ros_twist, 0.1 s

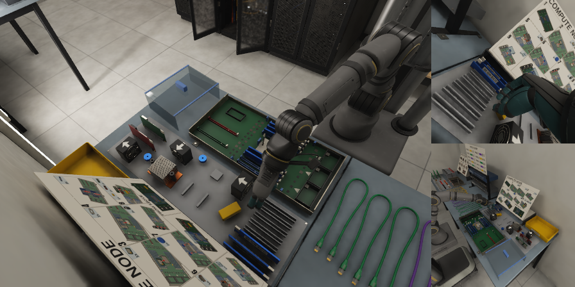R 583 -82 74, 9 0 -100, 100 0 9, 10, tips 13 28 105, 17 51 106, 3 50 105. Base. Camera 824 6 684, -42 -40 -81, -63 77 -5

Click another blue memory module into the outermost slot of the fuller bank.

twist: {linear: {x: 0.192, y: 0.109, z: -0.022}, angular: {x: 0.06, y: 0.19, z: 0.00}}
gripper: {position: 0.010}
thumb: {thumb_x: 0.000, thumb_y: 0.000, thumb_z: 0.000}
index: {index_x: 0.000, index_y: 0.000, index_z: 0.000}
middle: {middle_x: 0.000, middle_y: 0.000, middle_z: 0.000}
cmd_vel: {linear: {x: 0.000, y: 0.000}, angular: {z: 0.00}}
